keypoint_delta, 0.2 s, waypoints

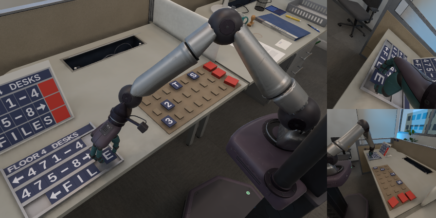R -124 745 472, 1 100 0, -74 0 -67, 39, tips 15 20 124, 23 74 125, 6 74 125, -10 43 56, -22 42 51. Base. Camera 794, 7 72 69, 99 -10 0

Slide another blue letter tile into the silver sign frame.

R498512497489500491511500511t501515497i499493499m500492498r500500500l500500500 B500500500
